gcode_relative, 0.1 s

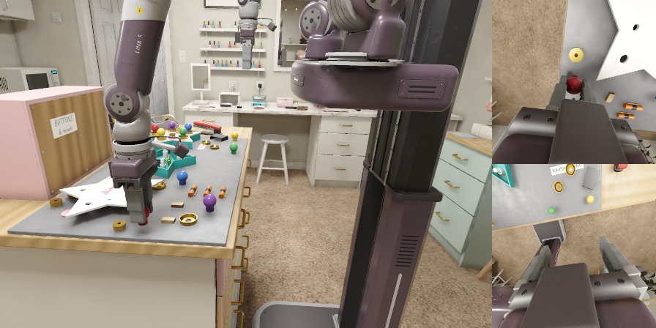R 287 -391 326, 0 0 -100, 0 -100 0, 94. L 462 235 51, 0 -1 -100, 0 -100 1, 29. Base. Camera 226 734 348, 5 -94 -35, -100 -6 2

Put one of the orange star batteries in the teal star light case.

T2 G91 G1 X-0.1 Y-0.1 Z-4.1 A0.0 B0.0 C0.0 S15.4
